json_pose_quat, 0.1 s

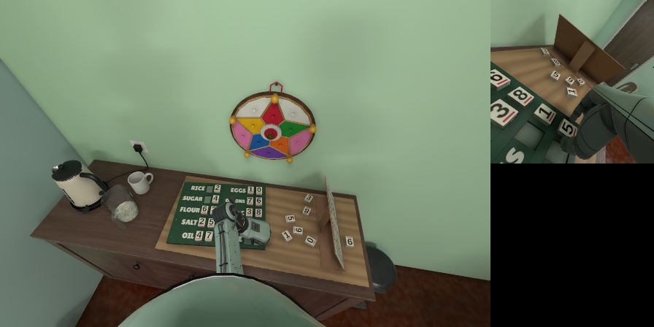R 457 -183 50, 0 0 -100, -35 -94 0, 21, tips 19 28 149, 20 85 151, 8 52 83, -13 50 72. Base. Head -16 49. Camera 105 -22 968, 63 -19 -75, -28 -96 0
{"arm": {"position": [0.457, -0.183, 0.050], "rotation": [0.002, 0.984, -0.178, 0.001], "gripper": 0.021, "thumb": [0.019, 0.028, 0.149], "index": [0.020, 0.085, 0.151], "middle": [0.008, 0.052, 0.083], "ring": [-0.013, 0.050, 0.072]}, "base": [0.000, 0.000, 0.000], "head": [-0.286, 0.850]}

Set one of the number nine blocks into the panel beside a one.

{"arm": {"gripper": 0.020, "thumb": [0.020, 0.028, 0.149], "index": [0.019, 0.085, 0.150], "middle": [0.008, 0.051, 0.087], "ring": [-0.013, 0.049, 0.079]}, "base": [0.000, 0.000, 0.001]}
